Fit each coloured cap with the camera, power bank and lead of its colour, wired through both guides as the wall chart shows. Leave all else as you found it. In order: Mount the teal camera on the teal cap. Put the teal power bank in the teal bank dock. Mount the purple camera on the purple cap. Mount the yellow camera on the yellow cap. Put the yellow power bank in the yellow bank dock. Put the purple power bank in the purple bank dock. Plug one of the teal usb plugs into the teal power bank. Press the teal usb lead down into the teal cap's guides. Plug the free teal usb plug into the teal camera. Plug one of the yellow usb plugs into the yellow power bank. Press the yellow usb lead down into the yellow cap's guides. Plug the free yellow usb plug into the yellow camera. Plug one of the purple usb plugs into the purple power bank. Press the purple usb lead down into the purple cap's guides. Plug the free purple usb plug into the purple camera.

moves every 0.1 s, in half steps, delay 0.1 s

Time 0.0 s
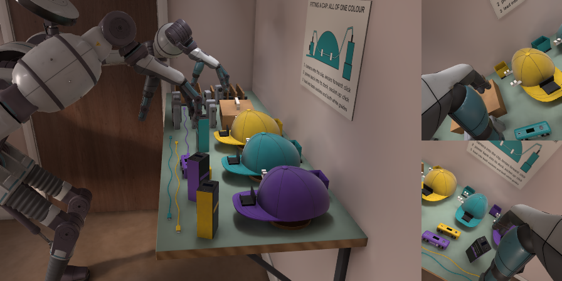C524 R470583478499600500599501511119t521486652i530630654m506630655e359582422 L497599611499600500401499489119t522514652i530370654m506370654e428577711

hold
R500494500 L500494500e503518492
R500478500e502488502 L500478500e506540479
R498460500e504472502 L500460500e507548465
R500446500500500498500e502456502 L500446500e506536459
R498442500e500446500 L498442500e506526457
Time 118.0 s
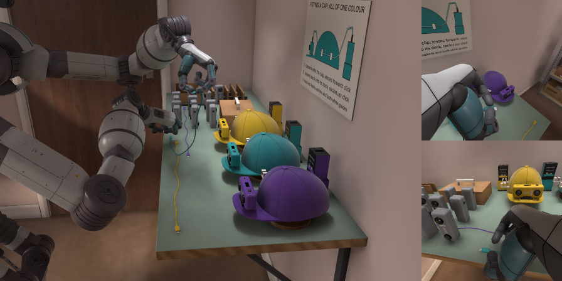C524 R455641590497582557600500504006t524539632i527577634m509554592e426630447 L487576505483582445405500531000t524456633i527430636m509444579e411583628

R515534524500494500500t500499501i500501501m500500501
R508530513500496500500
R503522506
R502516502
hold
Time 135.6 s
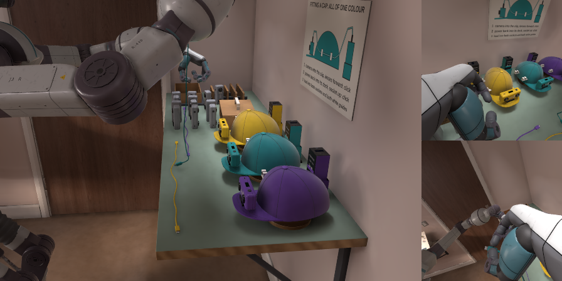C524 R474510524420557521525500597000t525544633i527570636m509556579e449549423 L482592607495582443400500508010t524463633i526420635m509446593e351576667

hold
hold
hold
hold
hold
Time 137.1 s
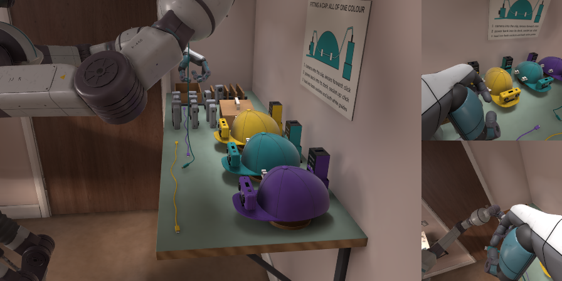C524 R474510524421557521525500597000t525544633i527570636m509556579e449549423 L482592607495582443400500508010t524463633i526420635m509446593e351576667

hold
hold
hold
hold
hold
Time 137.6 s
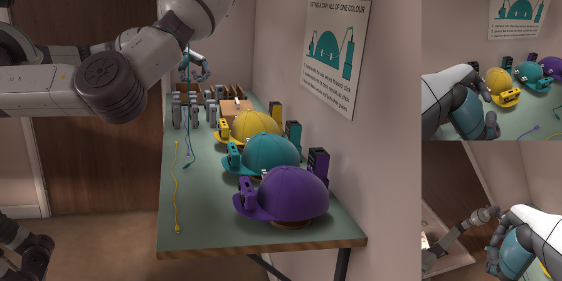C524 R474510524421557521525500597000t525544633i527570636m509556579e449549423 L482592607495582443400500508010t524463633i526420635m509446593e351576667

hold
hold
hold
hold
hold
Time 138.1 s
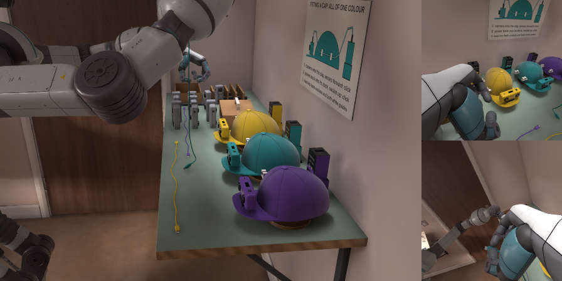C524 R474510524421557521525500597000t525544633i527570636m509556579e449549423 L482592607495582443400500508010t524463633i526420635m509446593e351576667

hold
hold
hold
hold
hold
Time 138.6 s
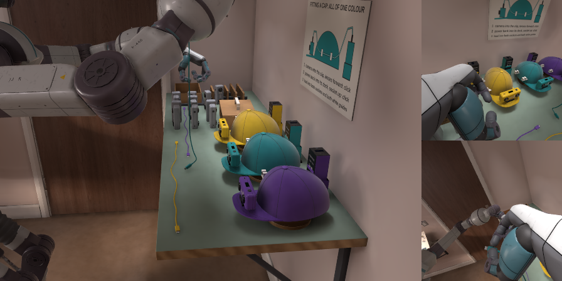C524 R474510524421557521525500597000t525544633i527570636m509556579e449549423 L482592607495582443400500508010t524463633i526420635m509446593e351576667

hold
R501516522500500498500
R500530546501500496500
R500540561
R500538559499500496500
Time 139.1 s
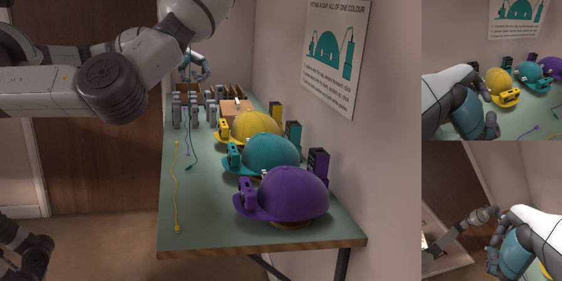C524 R474514529421558521525500597000t525544633i527570636m509556579e450551427 L482592607495582443400500508010t524463633i526420635m509446593e351576667

R499540554499500496500e505508525
R497540552499500496500
R493546550501500494500
R490554547499498494500 L500500500
R486562543499496492500
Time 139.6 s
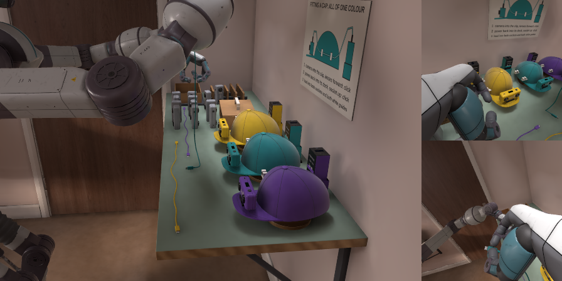C524 R473525543424561520524500597000t525544633i527570636m509556579e451555433 L482592607495582443400500508010t524463633i526420635m509446593e351576667

R483568536499496492500
R476576529499496492500e500538500
R471580522499494490500e497540492
R464584513497492490500e496540485
R463586505497492490500
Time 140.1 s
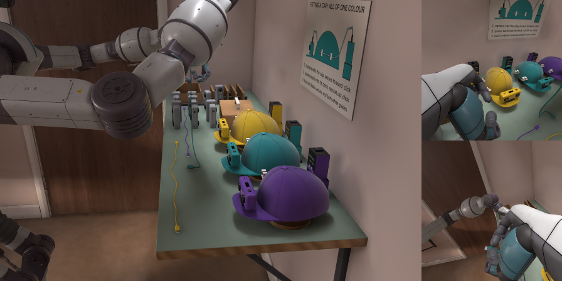C524 R468544551428567515520499598000t525544633i527570636m509556579e451565433 L482593607495582443400500508010t524463633i526420635m509446593e351576667

R461584493497490490500
R458582480500490488500t500506497
R454580468500488488500
R453578457500488488500e483546447
R452574451499488490500t501507497i501494497e481540443
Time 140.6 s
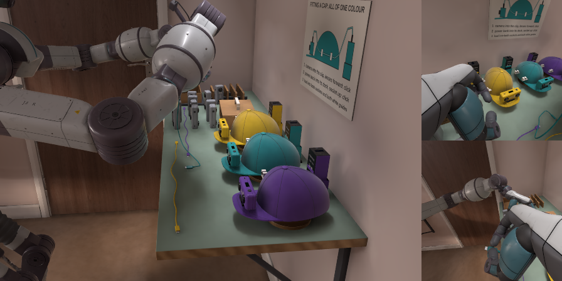C524 R457565546434574508511499599000t524544633i527570636m509556579e448578424 L482593607495582443400500508010t524463633i526420635m509446593e351576667

R453574445497488490500t501508496i501493496
R458570440497488490500t501509496i502492496
R462564434500488488500t501510495i502491495
R467556429500488488500t501511495i502490495
R472554426499488490500t501511494
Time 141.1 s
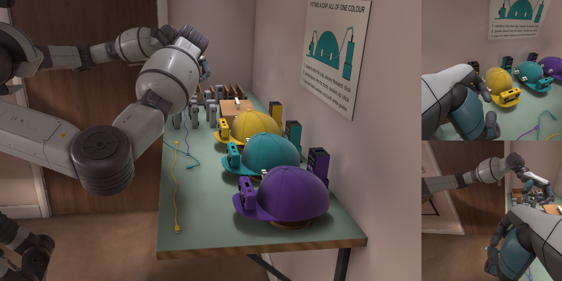C524 R446583532441581501501499600000t525544633i528570636m509556579e441588408 L482593607495582443400500508010t524463633i526420635m509446593e351576667

R478546422499488490500i502489494e469518433
R482540425499490490500e468512435
R487530434499492492500e471506442
R489526446499494494500
R493520461499494496500t501510495i501490494
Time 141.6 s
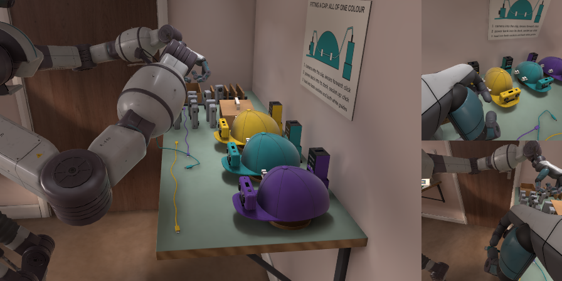C524 R441594512449586497493500600000t525544633i528570636m509556579e433591393 L482593607495582443400500508010t524463633i526420635m509446593e351576667

R496514473t500507497i500493496
R498506488500498498500t500505497i500495497
hold
R500500500
hold
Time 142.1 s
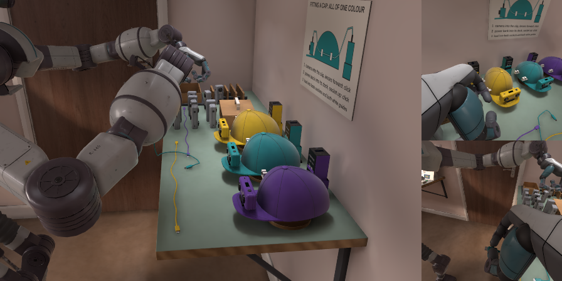C524 R440596509451587496491499600000t524544633i527570636m509556579e431592390 L482593607495582443400500508010t524463633i526420635m509446593e351576667

hold
hold
hold
hold
hold
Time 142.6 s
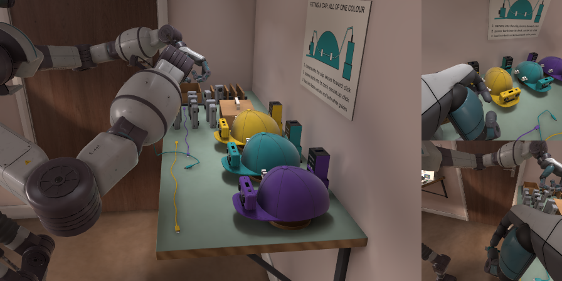C524 R440596509451587496491500600000t524544633i527570636m509556579e431592390 L482593607495582443400500508010t524463633i526420635m509446593e351576667

hold
L501502494500502500500
L504520468500516500500
L508538437500530500500
L513550417500540500500e568542471
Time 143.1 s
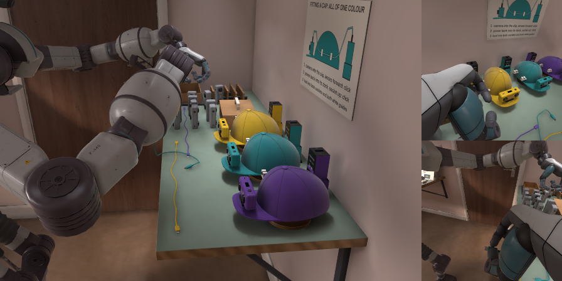C524 R440595509451587496491500600000t524544633i527570636m509556579e431592390 L482595603491582443401500515010t524463633i526420635m509446593e355580665

L514550413500540500500
L511548415500540500500
L509548414500540500500
L511548415500540500500
L512548413500540500500
